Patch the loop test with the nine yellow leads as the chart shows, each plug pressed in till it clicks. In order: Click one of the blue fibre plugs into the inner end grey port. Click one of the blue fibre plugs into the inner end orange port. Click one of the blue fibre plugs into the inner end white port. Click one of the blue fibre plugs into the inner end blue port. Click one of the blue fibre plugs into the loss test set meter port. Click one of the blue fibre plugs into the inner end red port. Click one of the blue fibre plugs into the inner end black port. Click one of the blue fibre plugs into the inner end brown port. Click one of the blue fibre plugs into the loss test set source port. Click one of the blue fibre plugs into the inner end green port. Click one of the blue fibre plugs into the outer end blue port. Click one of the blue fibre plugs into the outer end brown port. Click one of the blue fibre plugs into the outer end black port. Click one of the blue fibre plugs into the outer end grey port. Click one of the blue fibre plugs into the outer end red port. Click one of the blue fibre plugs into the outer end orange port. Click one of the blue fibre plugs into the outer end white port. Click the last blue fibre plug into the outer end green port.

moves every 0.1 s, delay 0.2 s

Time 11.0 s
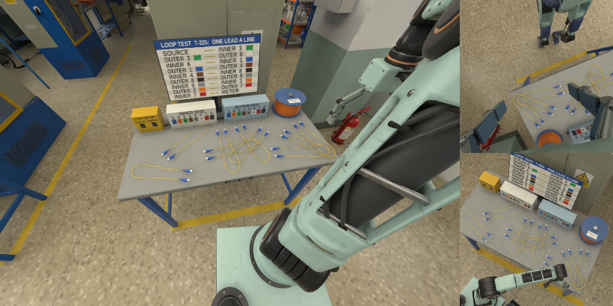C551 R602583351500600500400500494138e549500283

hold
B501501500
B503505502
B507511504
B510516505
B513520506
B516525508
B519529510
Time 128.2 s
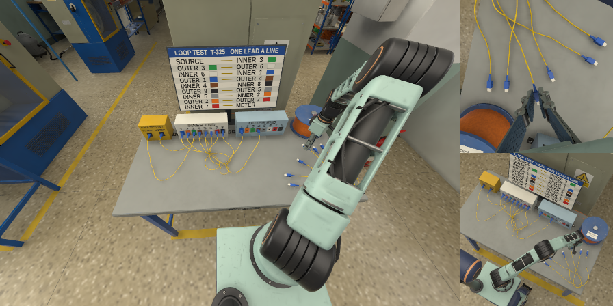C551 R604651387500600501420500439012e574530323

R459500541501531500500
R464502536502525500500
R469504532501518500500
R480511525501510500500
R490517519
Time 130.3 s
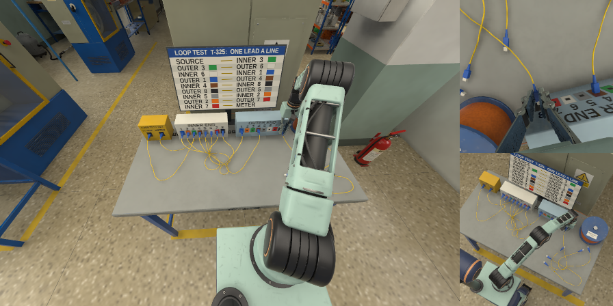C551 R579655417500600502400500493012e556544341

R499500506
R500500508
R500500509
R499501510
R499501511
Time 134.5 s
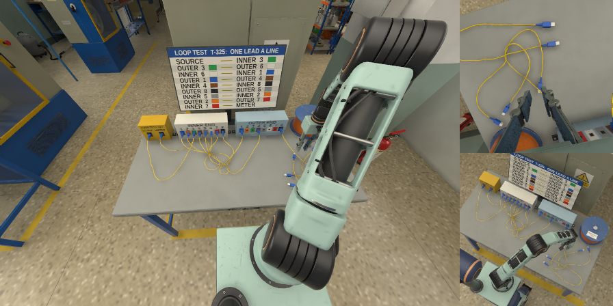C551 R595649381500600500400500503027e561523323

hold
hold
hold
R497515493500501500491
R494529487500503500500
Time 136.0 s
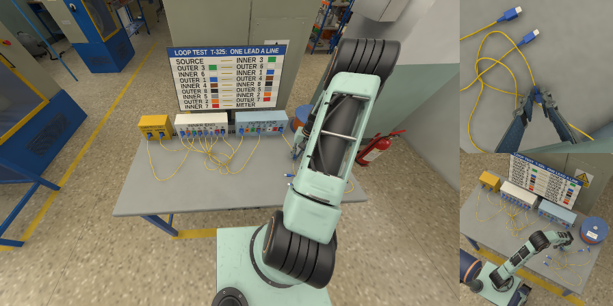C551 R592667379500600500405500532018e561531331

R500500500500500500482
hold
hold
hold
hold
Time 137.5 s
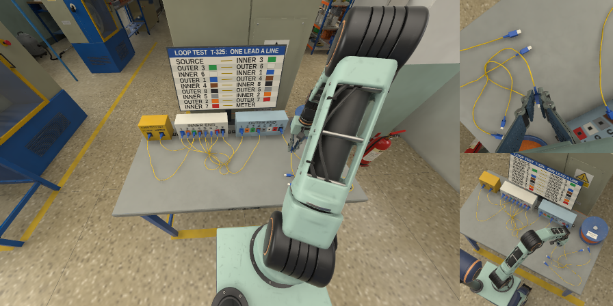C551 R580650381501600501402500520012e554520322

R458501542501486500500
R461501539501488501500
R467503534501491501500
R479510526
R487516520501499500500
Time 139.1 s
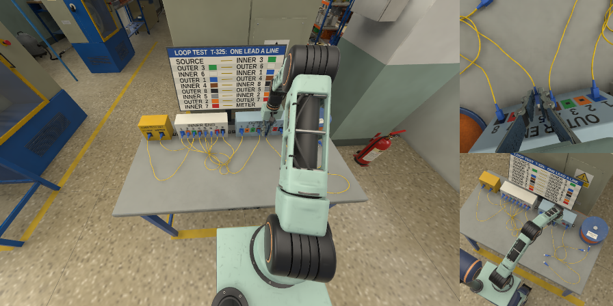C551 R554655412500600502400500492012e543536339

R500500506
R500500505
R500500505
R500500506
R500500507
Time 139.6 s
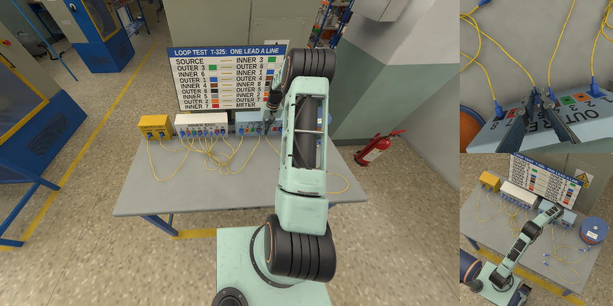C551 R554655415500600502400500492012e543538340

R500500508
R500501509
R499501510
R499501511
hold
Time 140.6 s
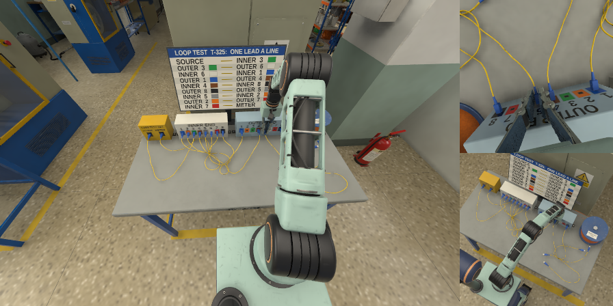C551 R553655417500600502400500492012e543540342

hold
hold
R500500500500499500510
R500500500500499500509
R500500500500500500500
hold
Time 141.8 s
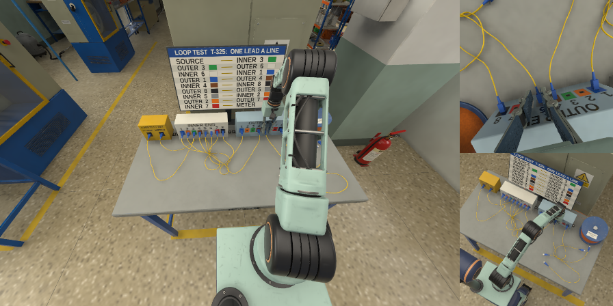C551 R558651415500600502400501496027e545537339

R563500488499532501500
R566501487499536501500
R564501486500537500500
R562501487500537500500
R563500487500536500500
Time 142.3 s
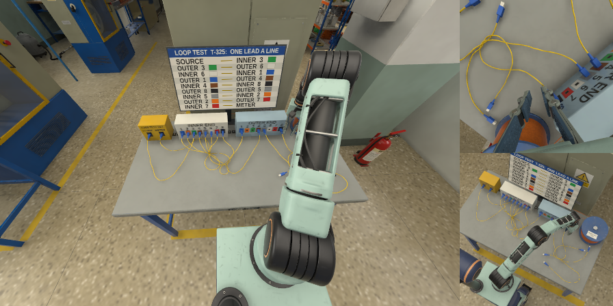C551 R588649409500600501412500547027e554538338

R563500486499535500500
R554500488499529500500
R546500491500523500500
R535501493501516500500
R527501494500511500500
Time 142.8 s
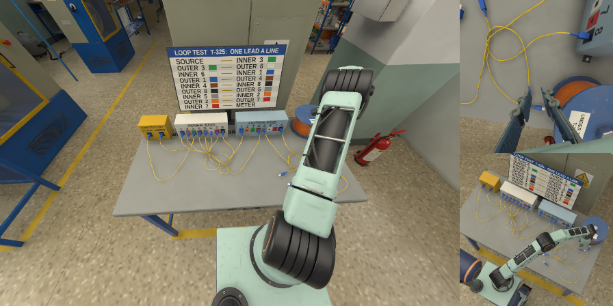C551 R620649402500600500456500590027e568547338

R514500497
R504500499500501499500
hold
hold
hold
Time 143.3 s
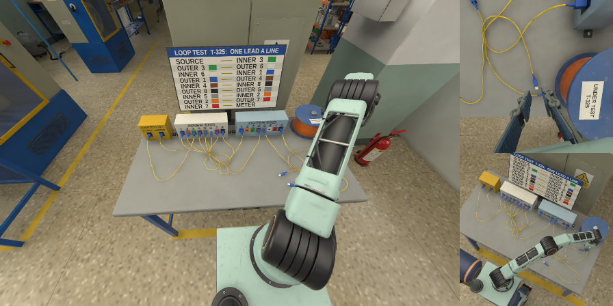C551 R629650400500600500469500595027e575553338

R496516498500501500500
R493531496500502500500
R493536497
R495531498500501500500
R498524498
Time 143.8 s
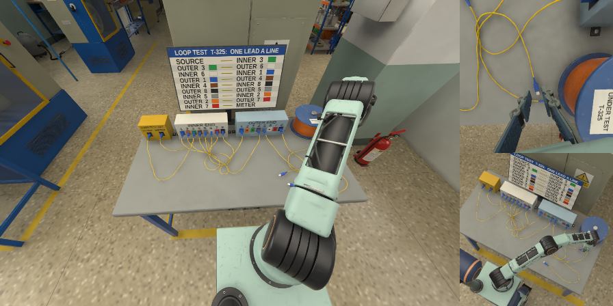C552 R627658399500600500471500596027e574554338

R500517500501500500473
R500509500
hold
hold
hold
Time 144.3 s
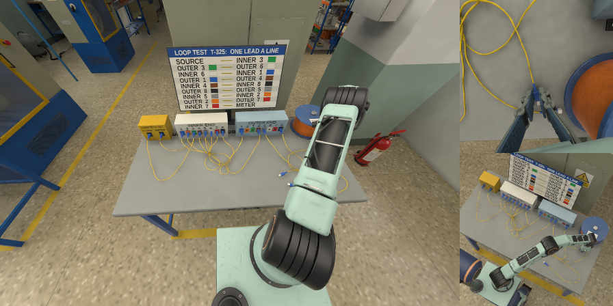C551 R626668399500600500471500596012e575559340

hold
hold
hold
R500486500
R498472501500498500500
R488460503500487500500
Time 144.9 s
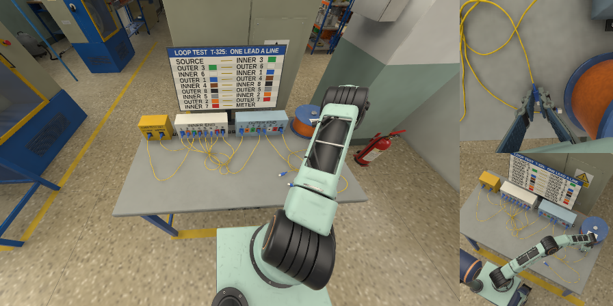C551 R626668399500600500471500596012e574558340

R475460505500475500500
R460470509500466499500
R447485512499461499500
R442496513499458499500
R443500513500457500500
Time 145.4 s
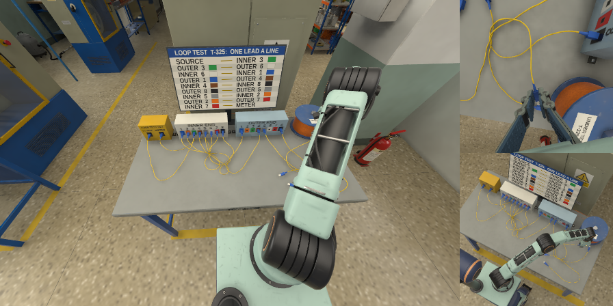C551 R616650401500600502442499581012e568544337

R443500512500458500500
R442500512500461500500
R445501512500467500500
R455504511500476501500
R470511512501487501500
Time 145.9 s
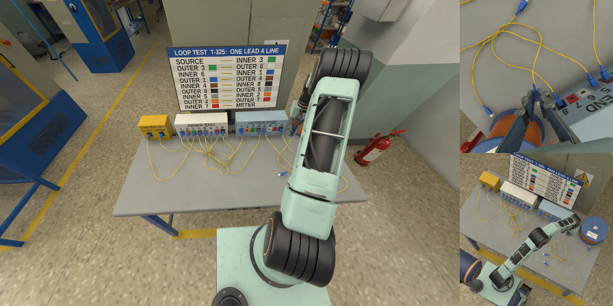C551 R582649408501600501401501510012e554536336

R485518512501496501500
R494515512
R499508510
R500503506
hold
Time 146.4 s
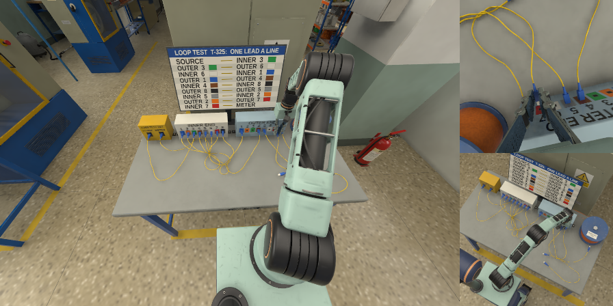C552 R571655414499600502400500493012e552541340

hold
hold
hold
R500499502
R499499504500500499500
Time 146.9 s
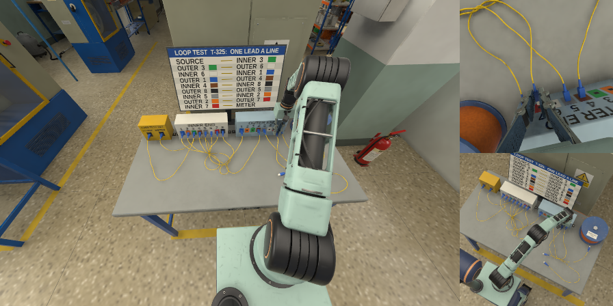C551 R571656416499600502400500493012e552542341

R499500505
R499500505
R500500506
R500500506
R500500507
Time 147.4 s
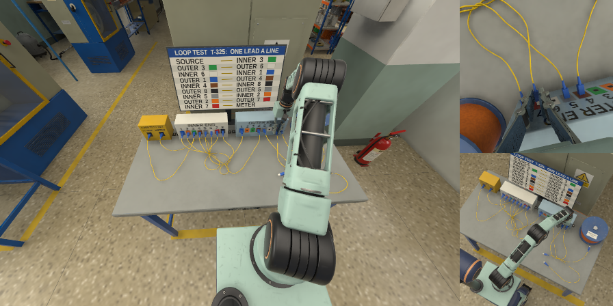C551 R570656418500600502400500493012e551543342

R500500509
R500500510
R500500511
R500500511
R500500506
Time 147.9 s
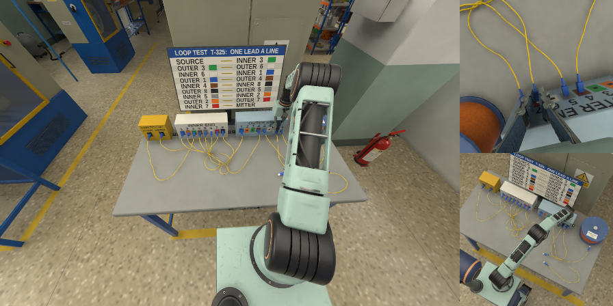C551 R570656420500600500400500493012e552546344

R500501502502500500500
R500500501
R500500500
hold
hold
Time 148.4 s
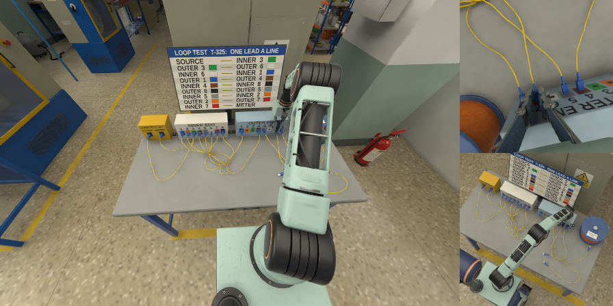C551 R570656420500600502400500493012e551546343

R500500500500500500510
R500500500500500500509
hold
hold
hold
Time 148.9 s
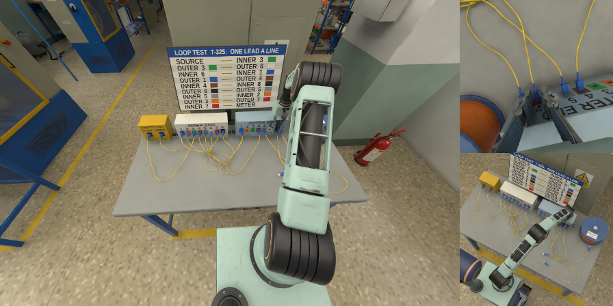C551 R570656420500600502400500493021e551546343

hold
R501490494
R501479487500500500506
R502474479
R501478474
R501483475
R501487479
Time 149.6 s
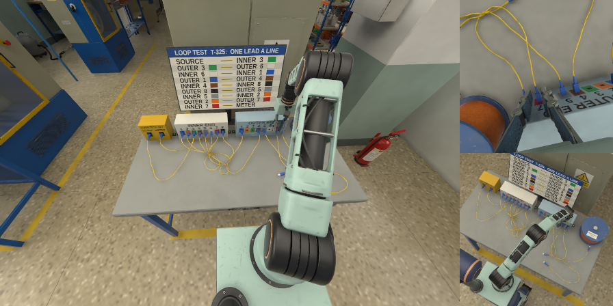C551 R571649415500600502400500493027e551538338

R501493488
hold
hold
R500501500
hold
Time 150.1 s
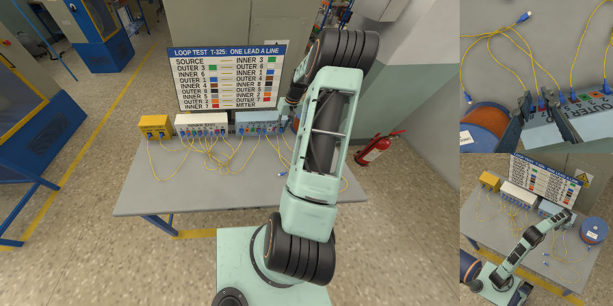C551 R571643406500600502400500493027e551529332

B500495500
B500487501
B500479502
B500474502
B500473502
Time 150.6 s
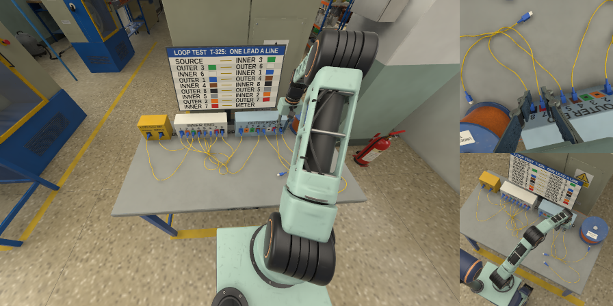C551 R571643406500600502400500493027e551529332

B500478502
B500486502
hold
hold
R502500500 B500500500
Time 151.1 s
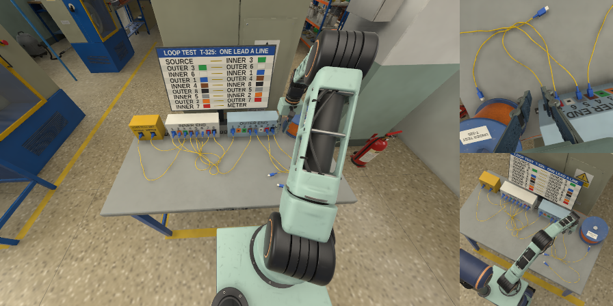C551 R571643406500600502400500493027e550529332

R519502500
R538504500
R553506499
R561508499499500500500
R567508499
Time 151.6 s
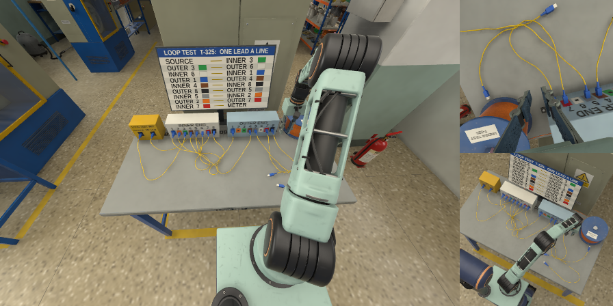C551 R579644406500600502400500493027e555531332

R565508500
R559506499500501500500
R549506499
R538505500500500499500
R529503500
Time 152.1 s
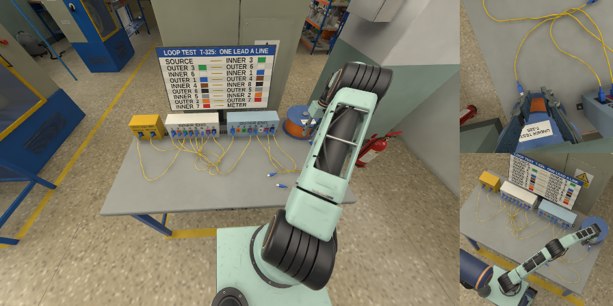C551 R613648405499600500400499494027e572545335

R514501500
R505501500
hold
hold
hold
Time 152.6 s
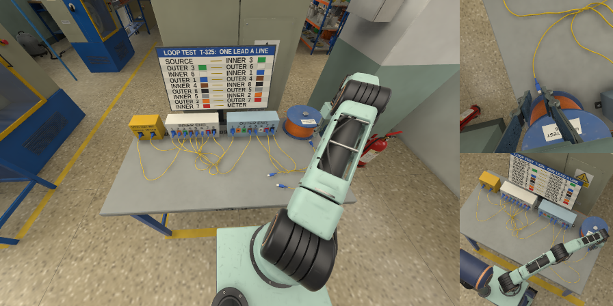C551 R625649405500600500400500494027e579554336

R498515501500499500500
R498531501500498500500
R498538501500497500500
R499533501
R499525501
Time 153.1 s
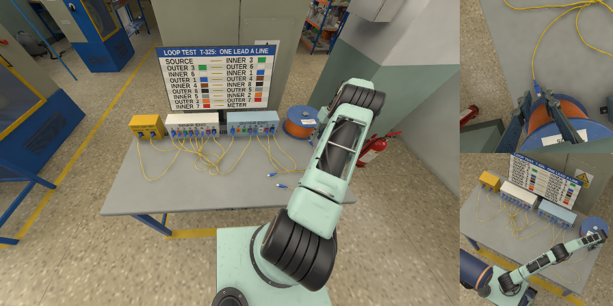C552 R625658406500600500400500492027e579557336

R500516501500500500473
R500508500
hold
hold
hold
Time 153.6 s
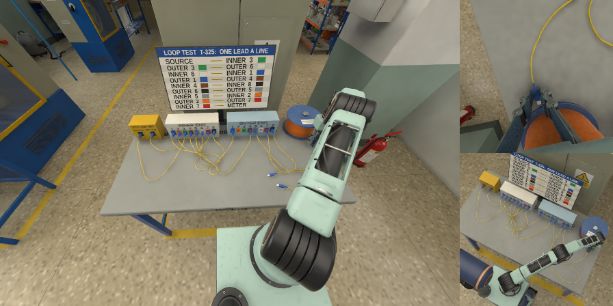C551 R624668406500600500400500490012e580564338

hold
hold
hold
R500486500
R498470500
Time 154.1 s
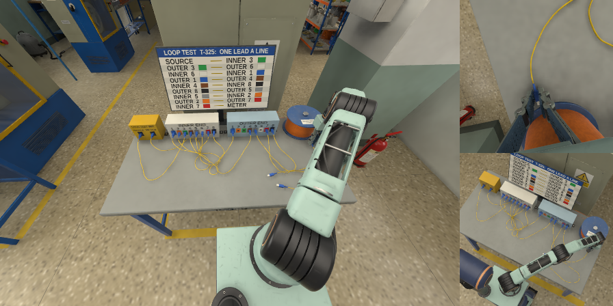C551 R624667406500600500400500490012e580563338

R490458500
R479457499
R461471499
R445488498
R438499498499501500500
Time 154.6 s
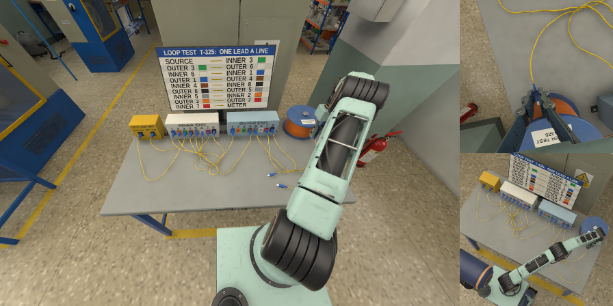C551 R618650406500600501400500491012e577551336

R438500498
R439500497
R439500497500501501500
R439500498
R438500498
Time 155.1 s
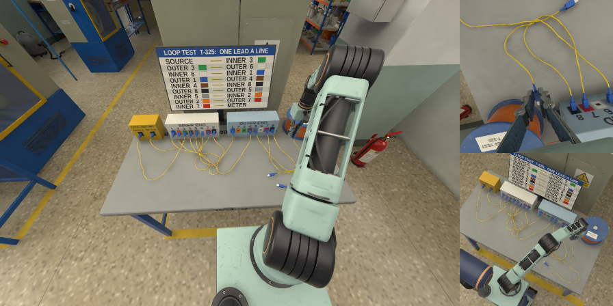C551 R582649404500600501400500492012e556533334

R438500497500500500500
R439500497501501500500
R439500497
R438500497
R437500498
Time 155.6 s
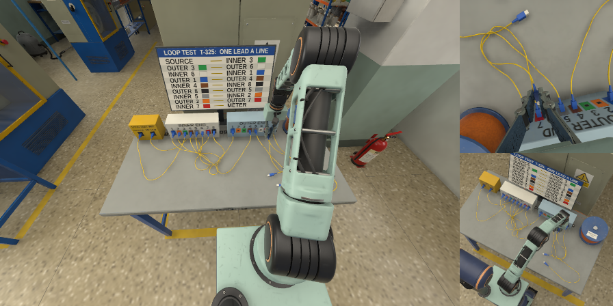C551 R552649403501600502400501493012e543528332

R439501498500501501500
R444503502
R454506507
R471512515
R488515521
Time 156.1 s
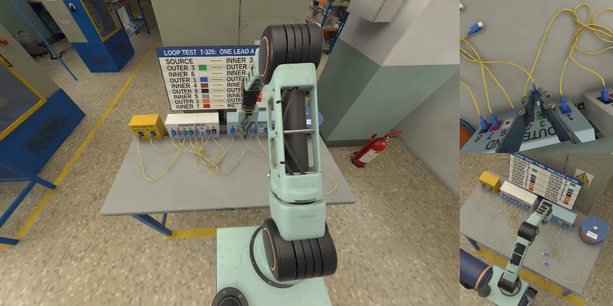C551 R520650403500600502400500494012e527527332

R498512520
R500506515
R500501507
hold
hold
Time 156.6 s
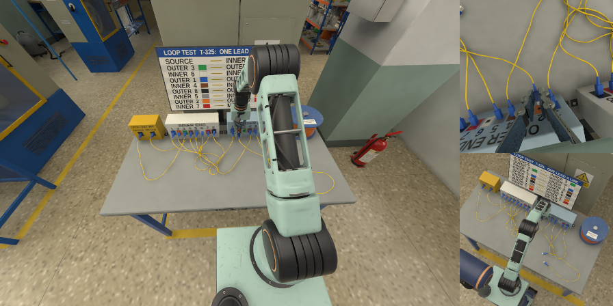C551 R515655411500600501400500494012e523536338

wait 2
R500500501
R501501504
R501501505500501500500
R501501506
R500500505
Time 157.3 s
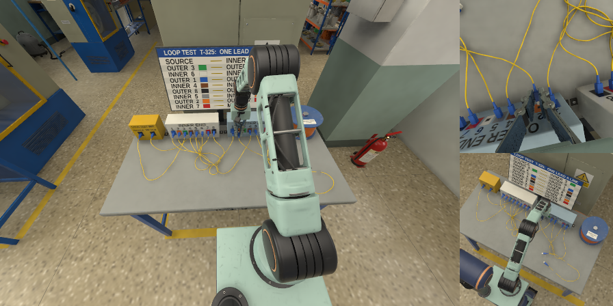C551 R515656413500600502400500494012e523537339

R500500505
R500500505
R500501507
R500501508
R500501509
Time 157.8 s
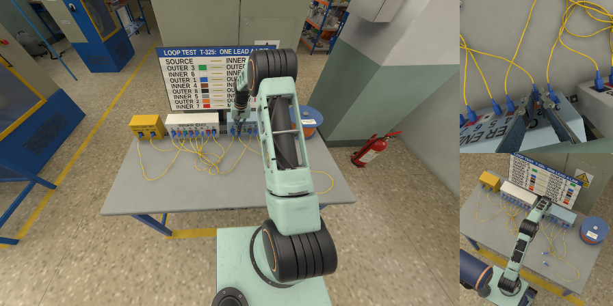C551 R515655415500600501400500495012e523539341

R500501510
R500501511
hold
R500501505
R500501502
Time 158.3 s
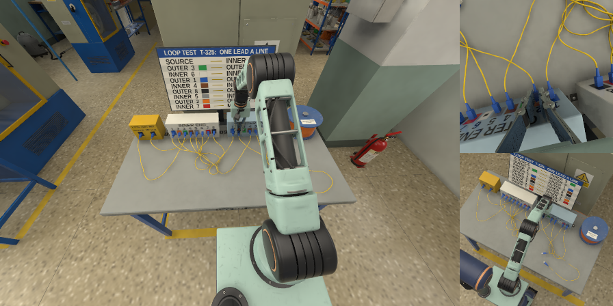C551 R515655417500600501400500495012e523541342

R501501501
R501501500
hold
hold
R501501500500500500510
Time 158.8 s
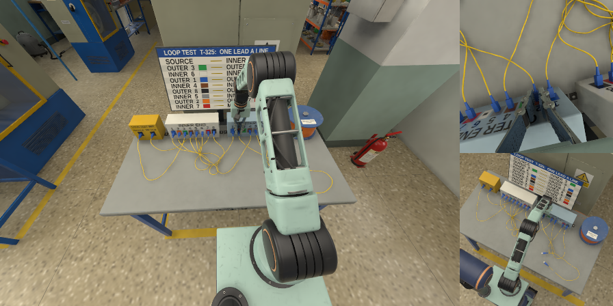C551 R515655417500600502400500495012e523540341

R501501500500500500509
hold
hold
hold
hold
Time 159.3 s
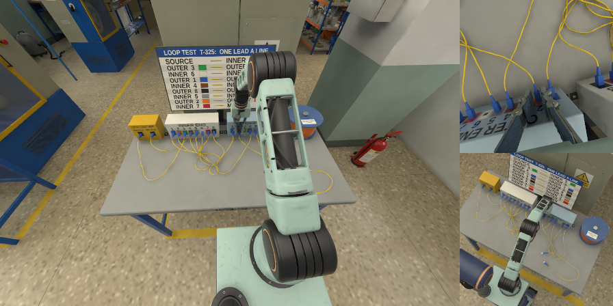C552 R515656417500600502400500495021e524540341

R500490494
R500479487500500500506
R501475479
R501479474
R501483475
R501487479
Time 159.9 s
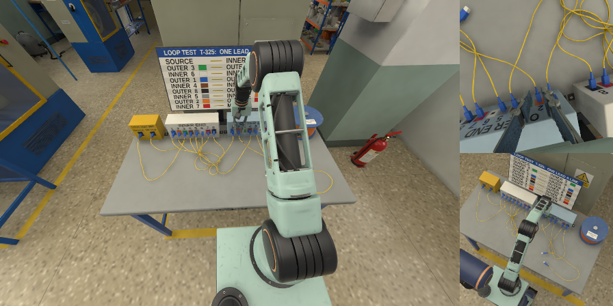C551 R515649411500600502400500495027e524532336

R501494488
hold
hold
hold
hold
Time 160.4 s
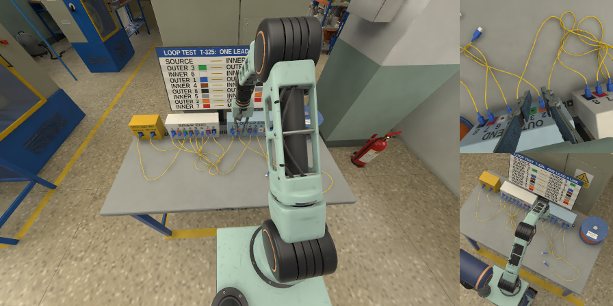C551 R516643402500600502400500495027e525524329

B500505500
B500513500
B501521500
B501526499
B501527499
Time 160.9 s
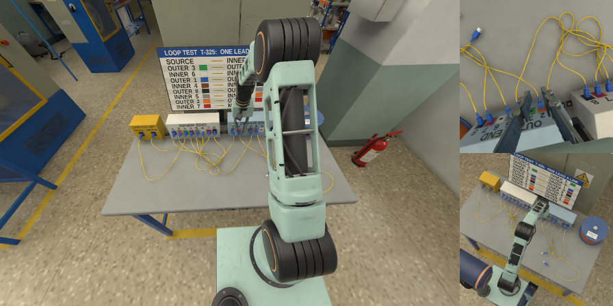C551 R516643402499600502400499495027e524524329

B500524499
B500517500
B500508500
hold
R501499500500500500500
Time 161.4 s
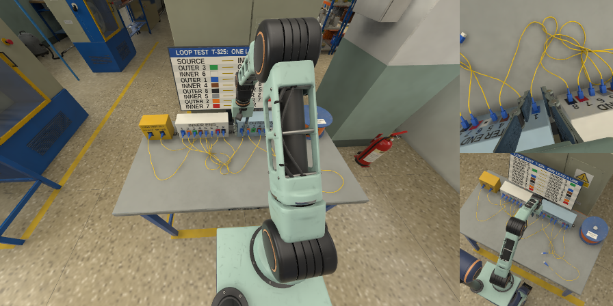C551 R516643402500600502400500495027e525524329

hold
R499500500
hold
hold
hold
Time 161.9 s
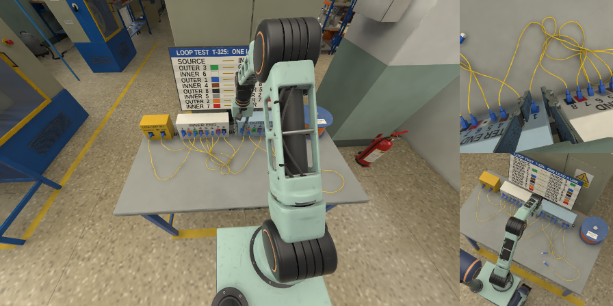C551 R516643402500600502400500495027e524524329

R514501489500493500500
R530503477500485500500
R544503467500477500500
R548504462499471500500
R552505459499466500500
R552504459499463500500
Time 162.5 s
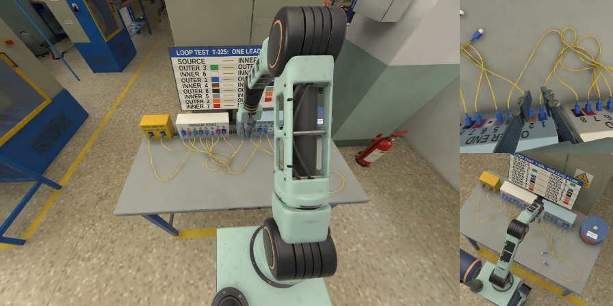C551 R527644394500600502403500475027e531519325

R551504460499463499500
R552505459499462499500
R552505460499464499500
R550504462500466499500
R544504465500471499500
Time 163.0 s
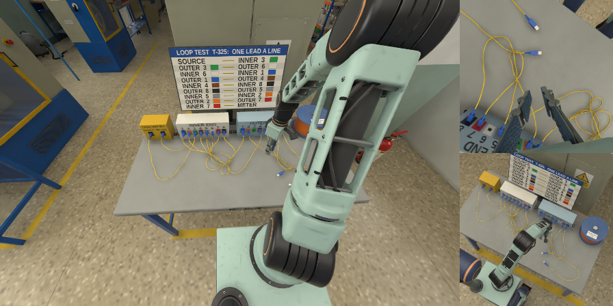C551 R555647372499600501441500420027e550512313

R539504469499477499500
R531503477499483499500
R521502484499489500500
R511501490
hold
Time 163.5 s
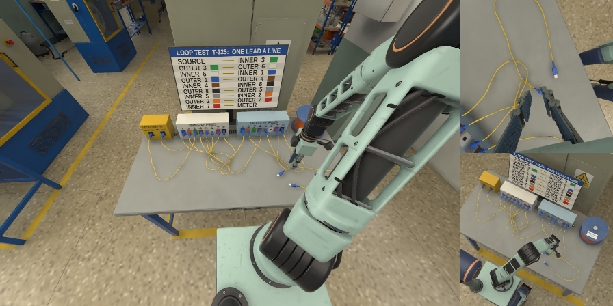C551 R577649354500600501486501401027e563510302

R500500500500500499500
hold
hold
hold
R487500504500479500500
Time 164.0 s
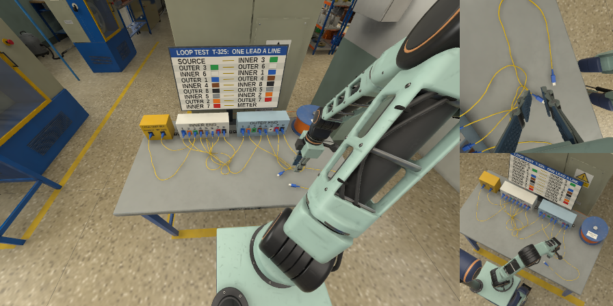C551 R580649352500600500491500400027e564510301

R475500507500459500500
R472500507500455500500
R476500506500461500500
R486500503500477500500
hold
